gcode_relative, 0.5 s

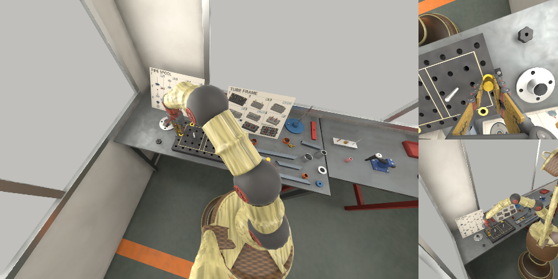R 549 435 82, 0 0 -100, 44 90 0, 23. Base. Camera 44 202 888, 49 3 -87, 7 -100 0

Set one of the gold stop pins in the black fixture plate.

G91 G1 X0.5 Y0.4 Z-11.3 A0.0 B0.0 C0.0 S12.9
